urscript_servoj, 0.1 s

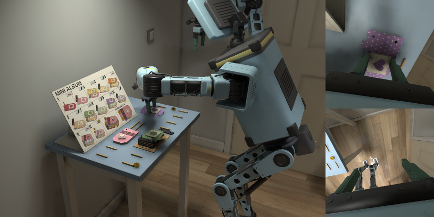R joints 12 137 32 108 -46 81 -144, 439 -305 286, 0 0 -100, 0 -100 0, 110. L joints 123 31 -103 94 95 -71 -120, 541 118 22, 0 -15 -99, -1 -99 15, 51. Torso joints 355. Base. Camera -253 1552 813, 41 -80 -44, -89 -45 0
servoj([0.2175, 2.3921, 0.5540, 1.8901, -0.8087, 1.4216, -2.5154]) # right
rq_move(0) # right
servoj([2.1410, 0.5490, -1.7897, 1.6331, 1.6633, -1.2358, -2.0954]) # left
rq_move(137) # left
set_torso([0.355])
set_base([0.000, 0.000, 0.0000])

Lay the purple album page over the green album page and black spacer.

servoj([2.1522, 0.5519, -1.7810, 1.6379, 1.6729, -1.2495, -2.0944]) # left
rq_move(160) # left
set_base([0.000, 0.000, 0.0002])
